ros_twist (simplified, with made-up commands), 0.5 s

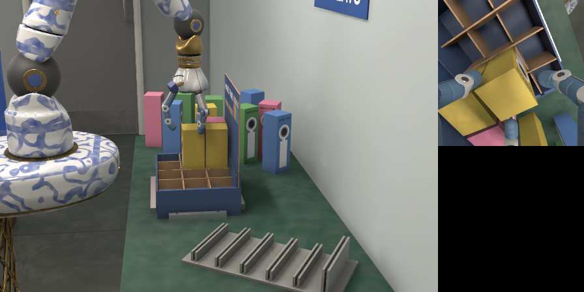R 412 119 182, 0 1 -100, -44 90 1, 75, tips 0 -46 147, 38 21 146, -41 24 147. Base. Camera 244 -1251 569, 17 94 -31, 98 -17 0

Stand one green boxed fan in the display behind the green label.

twist: {linear: {x: 0.000, y: 0.001, z: 0.076}, angular: {x: 0.00, y: 0.00, z: 0.00}}
gripper: {position: 0.076}
thumb: {thumb_x: 0.000, thumb_y: 0.000, thumb_z: 0.000}
index: {index_x: 0.000, index_y: 0.000, index_z: 0.000}
middle: {middle_x: 0.002, middle_y: -0.001, middle_z: 0.000}
cmd_vel: {linear: {x: 0.000, y: 0.000}, angular: {z: 0.000}}
